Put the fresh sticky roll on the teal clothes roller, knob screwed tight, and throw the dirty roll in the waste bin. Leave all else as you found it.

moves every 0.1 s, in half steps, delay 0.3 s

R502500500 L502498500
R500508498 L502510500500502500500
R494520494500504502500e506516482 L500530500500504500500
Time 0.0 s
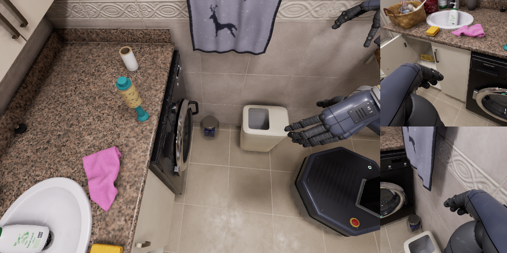C563 R626629398465590474442501581096t515488623i521606624m504606625r487607622l472604602e654633334 L566616313469587539578500563096t515512623i521394624m504394625r487393622l472396602e623642335

R486538490500506502500e517516460 L496554502500506500500e500554498
R480552488500508502500e527516445 L494576502500508500500e498578490
R474564485500510502500e529530447 L494590502502510502500e500594482
R472570483500510502500e525554457 L494596502502512502500e510598480
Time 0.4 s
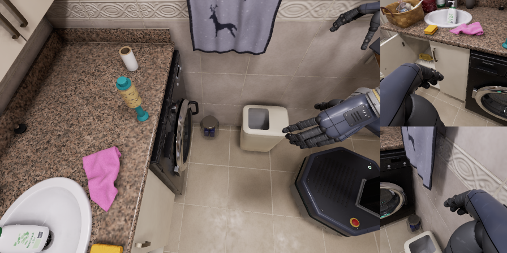C563 R625634397463589474443501582096t515488623i521606624m504606625r487607622l472604602e656635329 L565623314470587540579500561096t515512623i521394624m504394625r487393622l472396602e623648335

R472572481500510502500e523568467 L492600504500512500500e522592481
R472574483500512504500e525578475 L492600506500512500500e531590479
R472574483498512504500e526582483 L494600504502512500500e540584481
R472572483498510504500 L494600502502512500500e547578479
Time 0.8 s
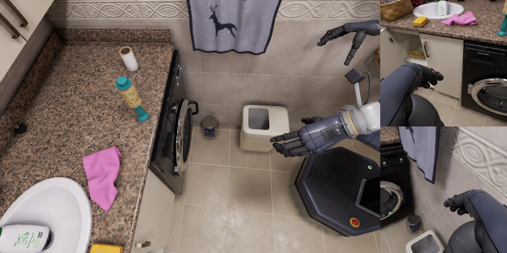C563 R618649393460589477450500586096t515488623i521606624m504606625r487607622l472604602e662645319 L563644314473586543584500554096t515512623i521394624m504394625r487393622l472396602e625668331

R472572483500510502500 L494598504500512502500
R472574483500512502500 L494598504500512502500
R472574483500512504500 L492600504500512500500
R472572483500510504500 L492600504500512500500
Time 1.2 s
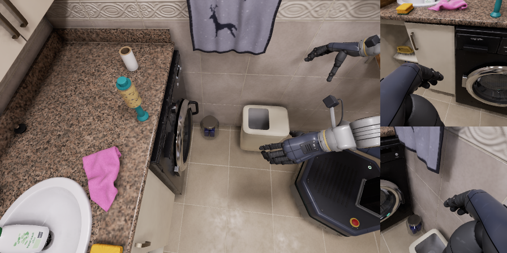C563 R611665389456588479457500590096t515488623i521606624m504606625r487607622l472604602e669662315 L561667315477586546589500545096t515512623i521394624m504394625r487393622l472396602e635686326

R472572483498510502500e536544491 L494600506502512500500
R472572483498512502500e536538493 L494600504502512500500e549558439
R472572483500510504500e534538497 L492600504502512502500
R472572483500510504500 L492598504500510502500
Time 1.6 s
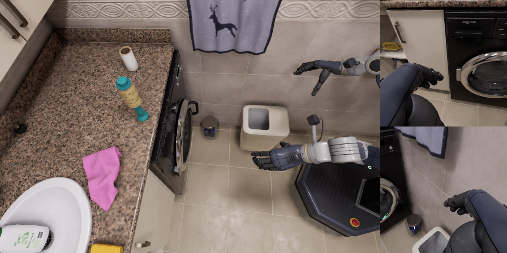C563 R605682386453587482465500594096t515488623i521606624m504606625r487607622l472604602e677674313 L559689316481586548593500537096t515512623i521394624m504394625r487393622l472396602e646701316

R474566483500510502500 L494594504500510500500
R478558487500510502500 L494586504500510500500
R482548490498508502500 L496570504502508502500
R486538492498506502500 L498552502502506502500
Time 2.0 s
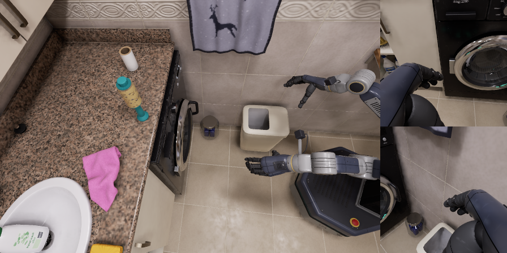C563 R598698382450585486472500596096t515488623i521606624m504606625r487607622l472604602e684682313 L557711317485585550596500528096t515512623i521394624m504394625r487393622l472396602e656710303

R492522494 L498530500
R498508498 L500512500
hold
hold
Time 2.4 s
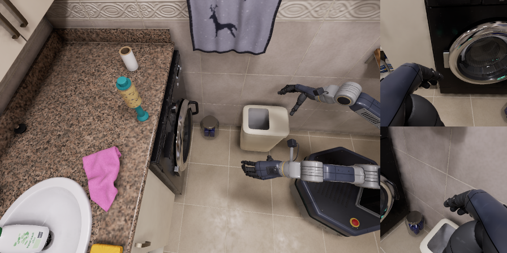C563 R594706380448585487477500597096t515488623i521606624m504606625r487607622l472604602e687685314 L556724318487585552597500523096t515512623i521394624m504394625r487393622l472396602e660713297

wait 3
R504498502 L504496502
R506498502
L502496500
R502498500
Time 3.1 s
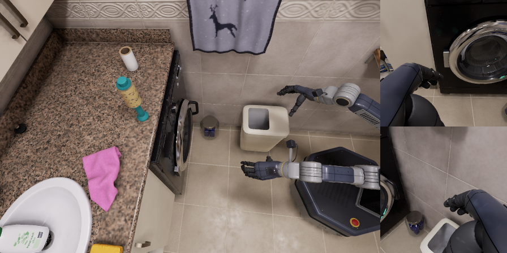C563 R594706380448585487477500597096t515488623i521606624m504606625r487607622l472604602e687685314 L556724318487585552597500524096t515512623i521394624m504394625r487393622l472396602e660713297

L502498500
hold
Re506526520
Re511550542
Re513556552
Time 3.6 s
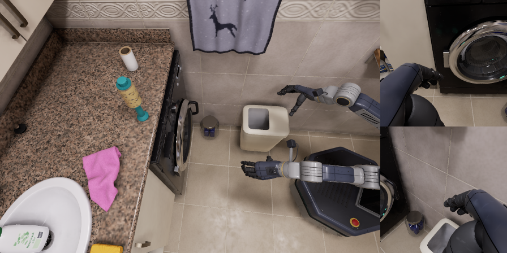C563 R595706380449585487477500597096t515488623i521606624m504606625r487607622l472604602e687685314 L556724318487585552597500524096t515512623i521394624m504394625r487393622l472396602e660713297

Re511552556
Re509546556
Re507540556
R502498500e507534556
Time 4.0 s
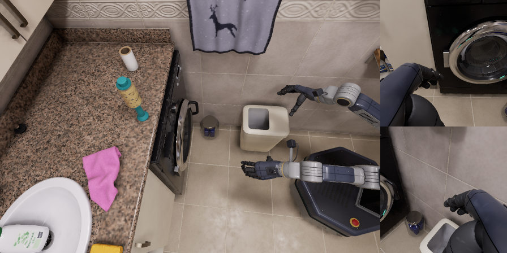C563 R595706381448585488477500597096t515488623i521606624m504606625r487607622l472604602e689696325 L556724318487585552597500524096t515512623i521394624m504394625r487393622l472396602e660713297

Re505528554
Re503524552
Re503522552
Re503518550
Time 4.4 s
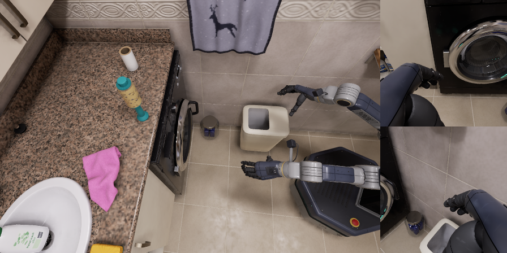C563 R595706381448585488477500597096t515488623i521606624m504606625r487607622l472604602e691704337 L556724318487585552597500524096t515512623i521394624m504394625r487393622l472396602e660713297

Re501514548
Re501510536
R502500500
hold
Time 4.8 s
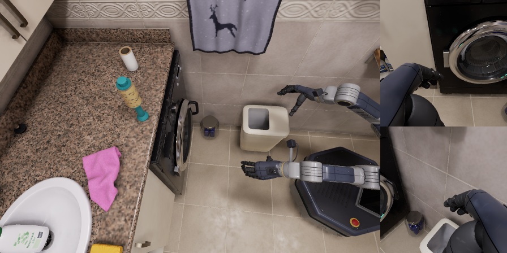C563 R595706381449585487477500597096t515488623i521606624m504606625r487607622l472604602e691708348 L556724318487585552597500524096t515512623i521394624m504394625r487393622l472396602e660713297

hold
hold
R502496500 L502496500
R502490500e500492500 L502490500e498490506
R502484500e500484500 L502484500e498484506
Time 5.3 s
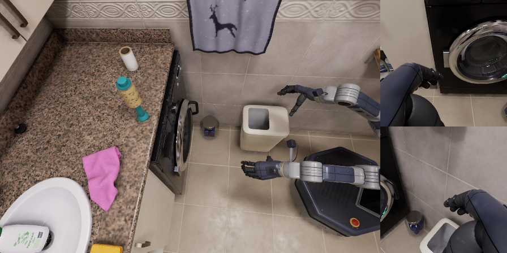C563 R595706381449585487477500597096t515488623i521606624m504606625r487607622l472604602e691709350 L556724318487585552597500524096t515512623i521394624m504394625r487393622l472396602e660713297

R502478500e500478500 L502478500e498478502
R502474500e500474500 L502474500e498472500
R502466500e500466502 L502466500e498466500
R502460500e500462500 L502460500e498460500
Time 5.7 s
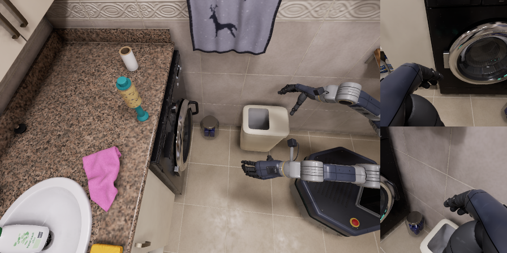C563 R595704380448585487477500597096t515488623i521606624m504606625r487607622l472604602e691707350 L556721318487585552597500524096t515512623i521394624m504394625r487393622l472396602e660711297

R502456500e498458500 L502454500e496458502
R502450500e494456500 L502450500e494456506
R502450500e494456500 L502450500e494456506
R502454500e496458500 L502454500e496458504
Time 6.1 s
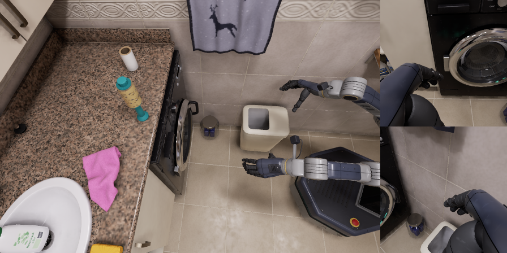C563 R595695380448585487477500597096t515488623i521606624m504606625r487607622l472604602e691698350 L556712318487585552597500524096t515512623i521394624m504394625r487393622l472396602e660702297

R502458500e498460500 L502458500e498460502
R502460500e500460500 L502460500e498460502
R502460500e500460500 L502458500e498460502
R502458500e498460500 L502458500e498460502
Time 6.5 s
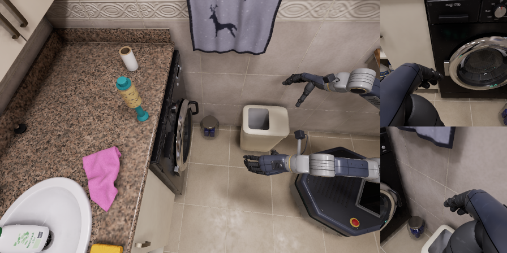C563 R595685380448585487477500597096t515488623i521606624m504606625r487607622l472604602e690688350 L556702318487585552597500524096t515512623i521394624m504394625r487393622l472396602e659693298

R502460500e500460500 L502460500e498460500
R502458500e500460500 L502458500e498458500
R502460500e500460500 L502460500e498458500
R502458500e498460500 L502458500e498458502
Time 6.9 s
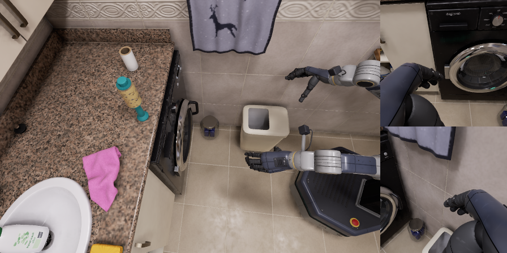C563 R595676381448585487477500597096t515488623i521606624m504606625r487607622l472604602e690680350 L556693318487585552597500524096t515512623i521394624m504394625r487393622l472396602e659684298

R502460500e500460500 L502458500e498460502
R502460500e500460500 L502458500e498460502
R502460500e500460500 L502460500e498460500
R504460500e500460500 L504460500e500460500
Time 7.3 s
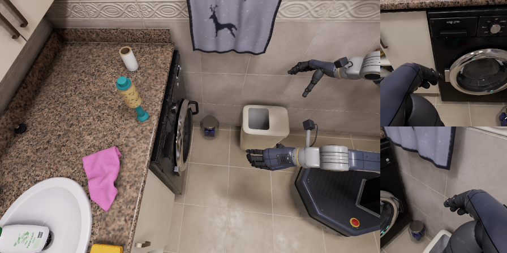C563 R594667380448585487477500597096t515488623i521606624m504606625r487607622l472604602e690671350 L556684318487585552597500524096t515512623i521394624m504394625r487393622l472396602e659675298

R504460500e500460500 L504460500e500460500
R502460500e500460500 L502460500e498460502
R502460500e500460500 L502460500e498460502
R502456500e498460500 L502456500e496458504
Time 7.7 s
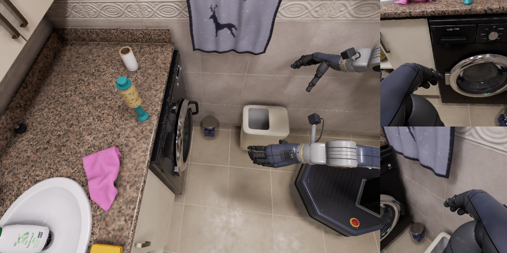C563 R595658381448585487477500597096t515488623i521606624m504606625r487607622l472604602e690662349 L556676318487585552597500524096t515512623i521394624m504394625r487393622l472396602e659666298

R502456500e498460500 L502456500e496458502
R502458500e500460500 L502458500e498460500
R502462500e500460500 L502462500e498460500
R502462500e500460500 L502462500e498460502
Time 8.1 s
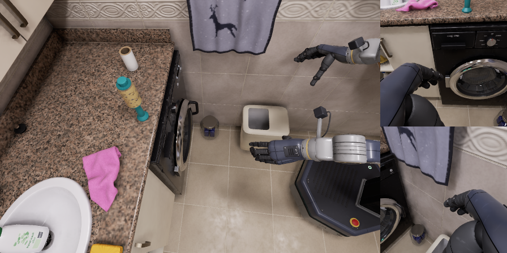C563 R595649380448585487477500597096t515488623i521606624m504606625r487607622l472604602e690653349 L556666318487585552597500524096t515512623i521394624m504394625r487393622l472396602e659658298

R504458500e500460500 L504458500e498460502
R504458500e500460500 L504458500e498460502
R502462500e500460502 L502460500e498460502
R502460500e500460502 L502460500e498460502
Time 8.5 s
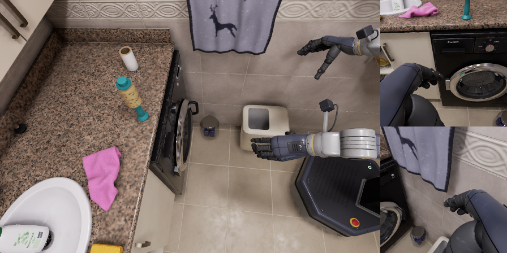C563 R595640381448585487477500597096t515488623i521606624m504606625r487607622l472604602e690644349 L556658318487585552597500524096t515512623i521394624m504394625r487393622l472396602e659649298

R502458500e498460500 L502458500e498458502
R502458500e498458500 L502458500e498458502
R502460500e500458500 L502458500e498458500
R504458500e500458500 L504458500e498458500
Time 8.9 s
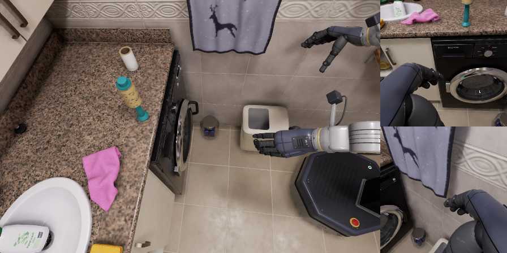C563 R595633381448585487477500597096t515488623i521606624m504606625r487607622l472604602e690638350 L556650318487585552597500524096t515512623i521394624m504394625r487393622l472396602e659642298

R504458500e500458500 L504458500e498458502
R502458500e500458500 L502458500e498458502
R502456500e498458500 L502456500e496458502
R502456500e498458500 L504456500e498458502
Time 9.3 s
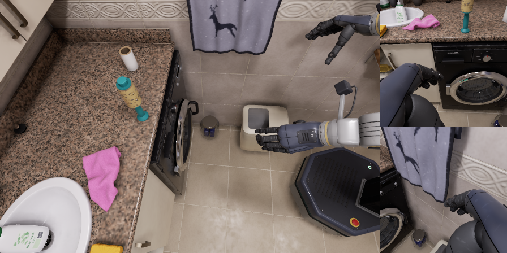C563 R595623381448585487477500597096t515488623i521606624m504606625r487607622l472604602e690626349 L556640318487585552597500524096t515512623i521394624m504394625r487393622l472396602e659631298

R504458500e498458500 L504456500e498458502
R504460500e500460500 L502460500e498458502
R504464500e502462502 L502464500e500460500
R502470500e506464502 L502470500e502462496
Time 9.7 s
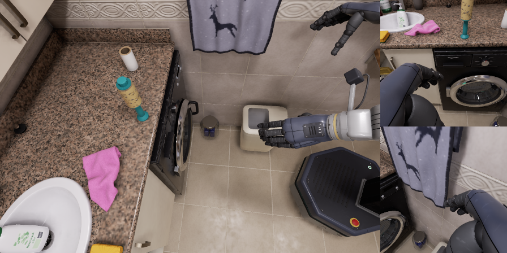C563 R594614381448585487477500597096t515488623i521606624m504606625r487607622l472604602e690617349 L556631318487585552597500524096t515512623i521394624m504394625r487393622l472396602e659622298

R502478500e504472502 L504478500e502470496
R502484500e500482500 L504484500e500482500
Re498492500 L502490500e496492504
hold
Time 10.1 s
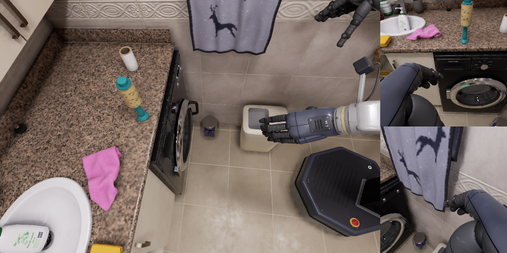C563 R595607380448585487477500597096t515488623i521606624m504606625r487607622l472604602e691610350 L556625318487585552597500524096t515512623i521394624m504394625r487393622l472396602e660614297

hold
R504496500 L504498500
hold
hold
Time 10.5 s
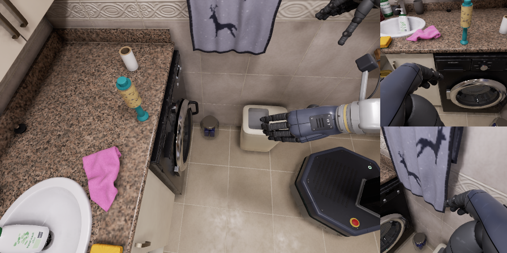C563 R594607381449585487477500597096t515488623i521606624m504606625r487607622l472604602e691609350 L556624318487585552597500524096t515512623i521394624m504394625r487393622l472396602e660613297

R502494500 L502494500
R502482500e498482500 L502482500e496482504
R502468500e500466500 L502466500e498466502
R504460500e502458500 L504458500e498458500
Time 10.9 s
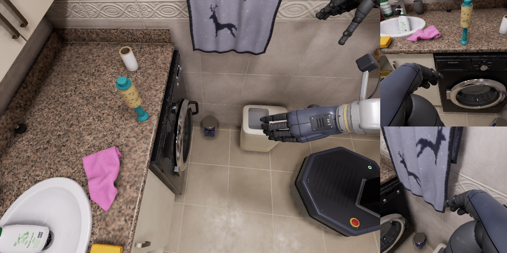C563 R595606381448585487477500597096t515488623i521606624m504606625r487607622l472604602e691609350 L556624318487585552597500524096t515512623i521394624m504394625r487393622l472396602e660613297

R504466500e500464500 L504464500e498464500
R504476500e500476500 L504476500e498476502
hold
R502498500
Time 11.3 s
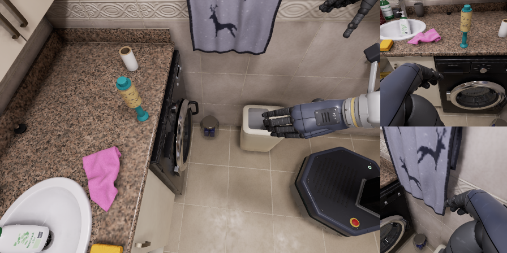C563 R594599381448585487477500597096t515488623i521606624m504606625r487607622l472604602e691603350 L556617318487585552597500524096t515512623i521394624m504394625r487393622l472396602e660607297

hold
hold
hold
B501501500
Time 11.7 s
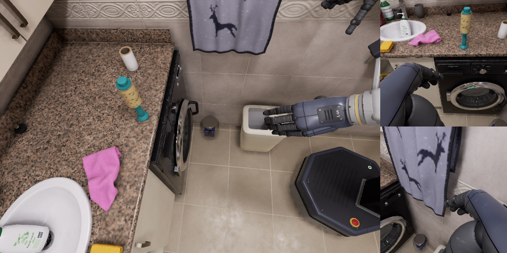C563 R594598381449585487477500597096t515488623i521606624m504606625r487607622l472604602e691600350 L556615318487585552597500524096t515512623i521394624m504394625r487393622l472396602e660604297

B505503501
B511505502
B517508504
B522512505
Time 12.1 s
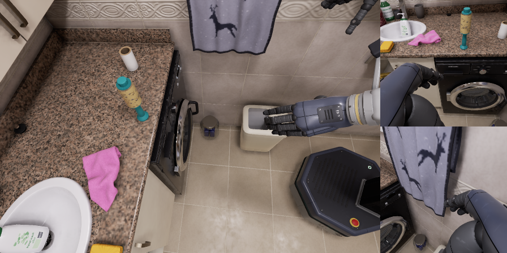C563 R594597380448585487476500597096t515488623i521606624m504606625r487607622l472604602e690600350 L556615318487585552597500524096t515512623i521394624m504394625r487393622l472396602e659604297

B527515506
B532517507
B537520508
B541522509
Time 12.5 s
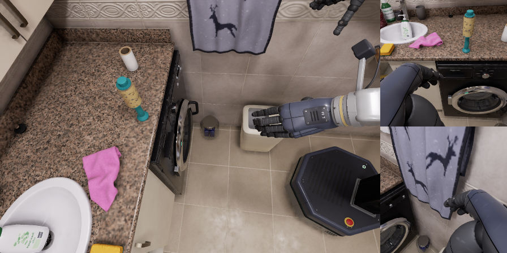C563 R582598380449585486475500597096t515488623i521606624m504606625r487607622l472604602e679600350 L545615317486585551597500525096t515512623i521394624m504394625r487393622l472396602e649604297

B544524510
B548525511
B551527511
B553529511
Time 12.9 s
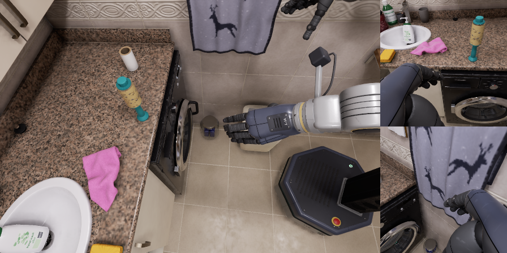C563 R560597377449585485472500596096t515488623i521606624m504606625r487607622l472604602e658600350 L525615313485585551596500528096t515512623i521394624m504394625r487393622l472396602e629604296

B555530512
B557530513
B558531513
B558531512
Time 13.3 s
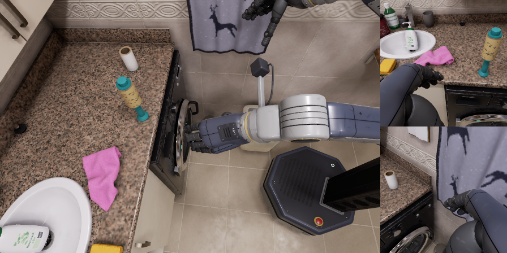C563 R531598373450585483469500595096t515488623i521606624m504606625r487607622l472604602e630600349 L498615308483585550595500531096t515512623i521394624m504394625r487393622l472396602e603604295

B557531512
B556530512
B555530512
B553529512
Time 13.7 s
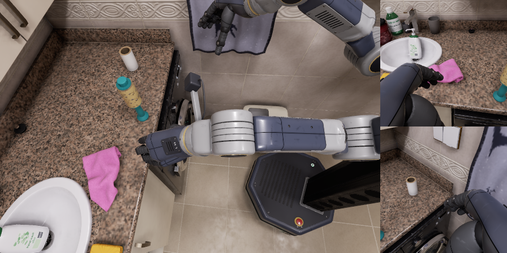C563 R500598367450585481465500594096t515488623i521606624m504606625r487607622l472604602e600600348 L469615301481585550594500535096t515512623i521394624m504394625r487393622l472396602e575604292

B551527511
B548525511
B544524510
B540522509
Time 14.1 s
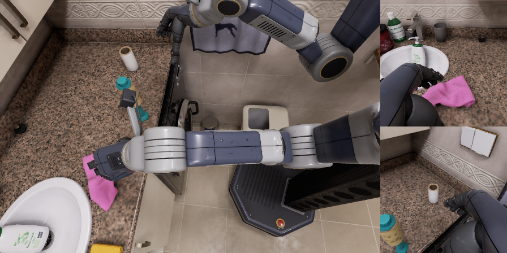C563 R471598360451585480462500593096t515488623i521606624m504606625r487607622l472604602e572600345 L443615293480585549592500538096t515512623i521394624m504394625r487393622l472396602e549604288

B536519507
B531516507
B526514506
B521511505
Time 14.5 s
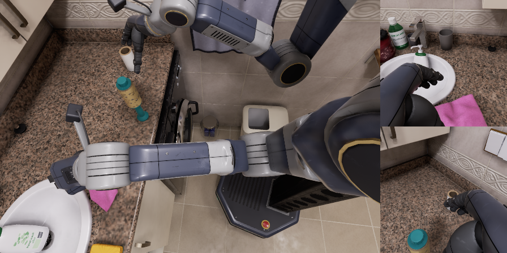C563 R449598355452585478460500591096t515488623i521606624m504606625r487607622l472604602e550600342 L423615287478585549591500541096t515512623i521394624m504394625r487393622l472396602e529604285

B516508503
B510505502
B505503501
hold
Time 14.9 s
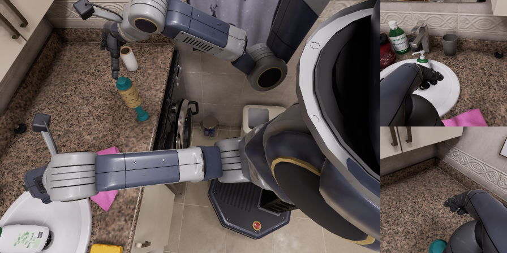C563 R437598352452585478458500591096t515488623i521606624m504606625r487607622l472604602e539600340 L412615283478585548591500542096t515512623i521394624m504394625r487393622l472396602e519604282

hold
hold
hold
hold
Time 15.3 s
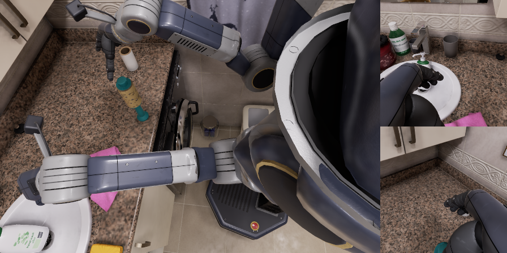C563 R437597351452585477458500591096t515488623i521606624m504606625r487607622l472604602e537600340 L411615283477585548591500542096t515512623i521394624m504394625r487393622l472396602e517604282

hold
Li501500500r500505501
Lm501500500r500528499l501515506
Li502500500m502500500r501560478l505546502
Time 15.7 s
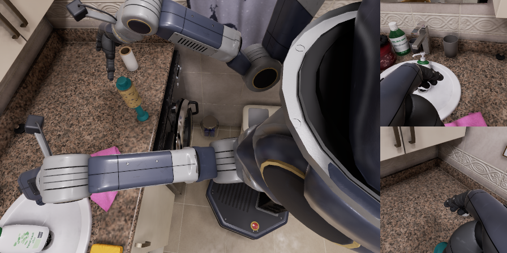C563 R436598351452585477458500591096t515488623i521606624m504606625r487607622l472604602e537600340 L411615283477585548591500542096t515512623i521394624m504394625r487393622l472396602e517604282

Lr502559452l507563478
Lr504534448l506547454
Ll503519457
Lr500500488l500500479
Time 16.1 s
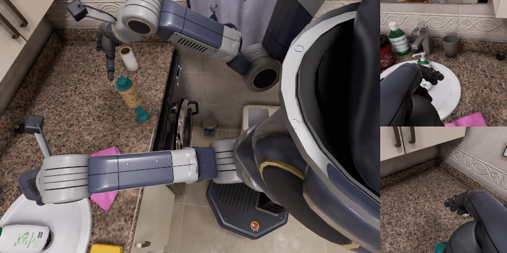C563 R436597351452585477458500591096t515488623i521606624m504606625r487607622l472604602e537600340 L411615283477585548591500542096t515512623i523395624m505394625r486441611l474428608e517604282

Lr500500497l500498495
Ll501500498
Ri501500500r500495501 Lr500500499l501500498
Rm501500500r500472499l501485506
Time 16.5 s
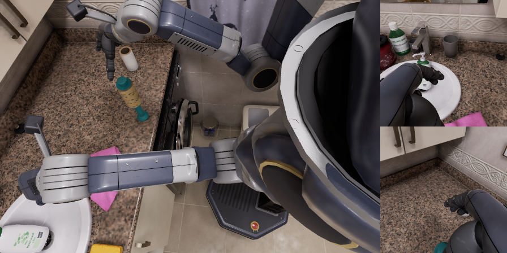C563 R436598351452585477458500591096t515488623i521606624m504606625r487607622l472604602e537600340 L411615283477585548591500542096t515512623i523394624m506394625r490460567l478461561e517604282

Ri502500500m502500500r501440477l505454502
Rr502441452l507437478
Rr505466447l506453454
Rr503492468l504481457
Rr500500492l500500479
